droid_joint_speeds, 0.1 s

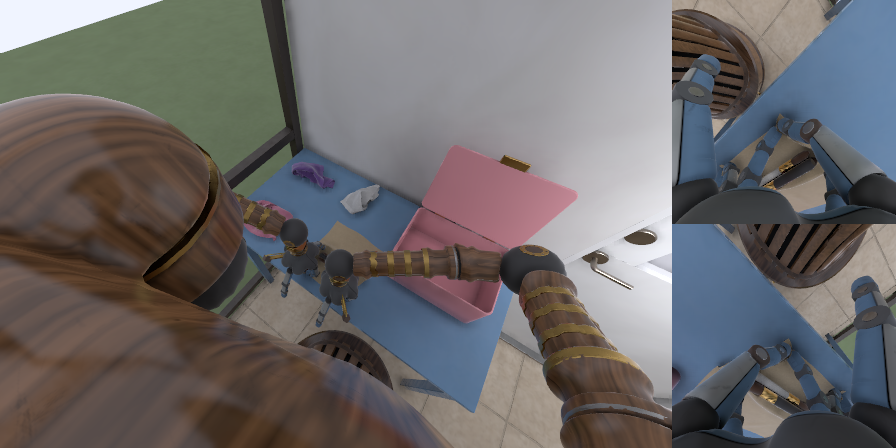R joints -3 63 -116 108 55 -76 31, 295 174 808, 0 0 -100, 0 100 0, 0, tips 0 1 177, 121 0 175, 0 20 177, -118 0 176. L joints 83 77 -146 134 37 -65 -20, 299 337 807, 0 0 -100, 0 100 0, 0, tips 0 1 177, 117 0 177, 0 -19 177, -116 0 177. Torso joints 458. Base. Head 35 58. Camera 91 44 1684, 43 30 -85, 57 -82 0

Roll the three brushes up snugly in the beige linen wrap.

[0.02, 0.05, 0.05, 0.06, 0.06, -0.05, -0.01, 1.00, 0.000, 0.000, 0.000, 0.000, 0.000, 0.000, 0.000, 0.000, 0.000, 0.011, 0.000, 0.006, 0.03, 0.04, 0.08, 0.08, 0.08, -0.06, -0.03, 1.00, 0.000, 0.000, 0.000, 0.000, 0.000, 0.000, 0.000, 0.000, 0.000, 0.000, 0.000, 0.000, 0.003, 0.000, 0.000, 0.00, 0.00, 0.00]
